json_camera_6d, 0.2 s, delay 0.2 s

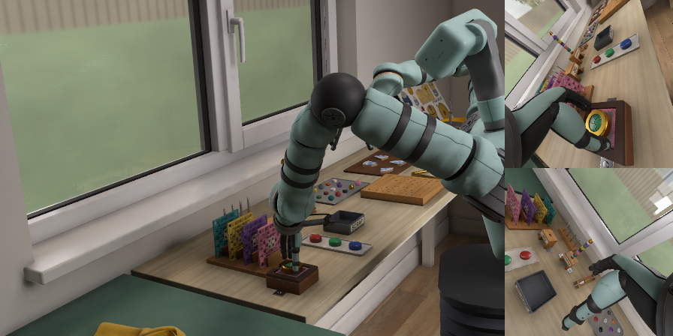R 268 -57 1687, 7 96 26, -95 -2 31, 81, tips 13 -10 103, 18 89 104, 3 90 105. L 87 206 1384, 6 96 27, 15 26 -95, 63, tips 13 -1 104, 17 -77 105, 4 -78 105. Base. Camera 622, -7 -96 -26
{"right": {"position": [0.268, -0.057, 1.687], "rotation": [-0.300, 0.268, -0.915, -0.951, -0.016, 0.308], "gripper": 0.081, "thumb": [0.013, -0.010, 0.103], "index": [0.018, 0.089, 0.104], "middle": [0.003, 0.090, 0.105]}, "left": {"position": [0.087, 0.206, 1.384], "rotation": [0.988, -0.095, 0.124, 0.145, 0.263, -0.954], "gripper": 0.063, "thumb": [0.013, -0.001, 0.104], "index": [0.017, -0.077, 0.105], "middle": [0.004, -0.078, 0.105]}, "base": [0.000, 0.000, 0.000]}

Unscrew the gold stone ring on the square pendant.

{"right": {"position": [0.268, -0.057, 1.688], "rotation": [-0.300, 0.266, -0.916, -0.951, -0.016, 0.307], "gripper": 0.081, "thumb": [0.013, -0.010, 0.103], "index": [0.018, 0.089, 0.104], "middle": [0.003, 0.090, 0.105]}, "left": {"position": [0.089, 0.207, 1.382], "rotation": [0.798, 0.106, -0.594, -0.600, 0.249, -0.761], "gripper": 0.064, "thumb": [0.013, -0.001, 0.104], "index": [0.017, -0.077, 0.105], "middle": [0.004, -0.078, 0.105]}, "base": [0.000, 0.000, 0.000]}
